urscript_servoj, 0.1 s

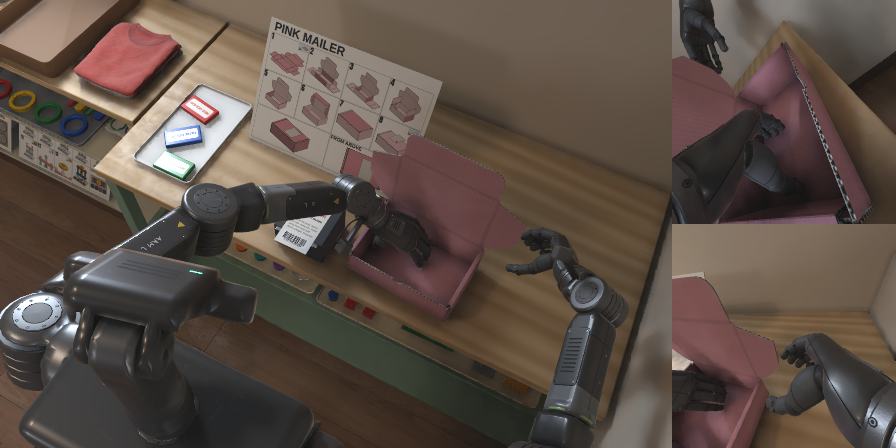R joints 42 43 -27 66 87 -51 12, 615 -315 884, 9 70 -71, 99 -12 0, 63, tips 15 8 124, 21 85 125, 4 85 125, -12 86 122, -28 88 109. L joints 72 -2 -99 35 -63 40 111, 579 -83 756, 17 0 -98, -7 100 -1, 87, tips 15 5 124, 20 -99 126, 4 -95 126, -12 -98 121, -28 -99 105. Torso joints 295. Base. Camera -88 -238 1924, 49 22 -84, 44 -90 1
servoj([0.7344, 0.7565, -0.4687, 1.1606, 1.5139, -0.8899, 0.2121]) # right
rq_move(89) # right
set_thumb([0.015, 0.008, 0.124]) # right
set_index([0.021, 0.085, 0.125]) # right
set_middle([0.004, 0.085, 0.125]) # right
set_ring([-0.012, 0.086, 0.122]) # right
set_little([-0.028, 0.088, 0.109]) # right
servoj([1.2566, -0.0400, -1.7287, 0.6143, -1.0937, 0.6927, 1.9327]) # left
rq_move(24) # left
set_thumb([0.015, 0.005, 0.124]) # left
set_index([0.020, -0.099, 0.126]) # left
set_middle([0.004, -0.095, 0.126]) # left
set_ring([-0.012, -0.098, 0.121]) # left
set_little([-0.028, -0.099, 0.105]) # left
set_torso([0.295])
set_base([0.000, 0.000, 0.0000])

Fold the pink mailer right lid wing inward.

servoj([0.7144, 0.7335, -0.4838, 1.1958, 1.4877, -0.8678, 0.2340]) # right
rq_move(88) # right
set_index([0.021, 0.086, 0.125]) # right
set_little([-0.028, 0.088, 0.110]) # right
servoj([1.2338, -0.0510, -1.7189, 0.5795, -1.0879, 0.6942, 1.8942]) # left
rq_move(63) # left
set_thumb([0.016, -0.005, 0.125]) # left
set_index([0.020, -0.095, 0.126]) # left
set_little([-0.028, -0.099, 0.106]) # left
set_base([0.000, 0.000, -0.0001])
